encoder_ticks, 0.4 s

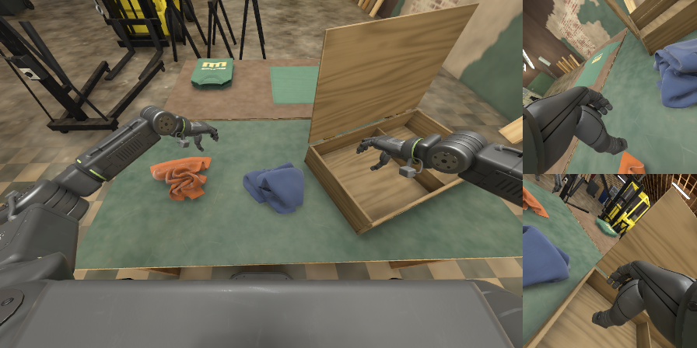R joints 125 90 -138 121 74 -32 12, 468 -332 252, 16 7 -99, 89 41 17, 52, tips 13 7 105, 18 72 105, 3 72 105, -11 72 102, -23 75 92. L joints 52 48 -55 91 72 -53 -11, 587 198 196, 6 -5 -100, -73 67 -8, 53, tips 13 -7 104, 17 -72 105, 3 -72 105, -10 -72 102, -23 -74 92. Torso joints 801. Base. Head 0 56. Camera 125 -1 679, 56 0 -83, 0 -100 0
3465,3074,475,3420,2886,1686,2184,52,13,7,105,18,72,105,3,72,105,-11,72,102,-23,75,92,2636,2597,1419,3082,2869,1444,1928,53,13,-7,104,17,-72,105,3,-72,105,-10,-72,102,-23,-74,92,801,0,0,2048,2048,2685

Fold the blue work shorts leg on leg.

3466,3075,475,3420,2887,1686,2182,52,13,7,105,18,72,105,3,72,105,-11,72,102,-23,75,92,2717,2386,1384,2805,2903,1413,1748,53,13,-7,104,17,-72,105,3,-72,105,-10,-72,102,-23,-74,92,801,0,0,2048,2047,2685
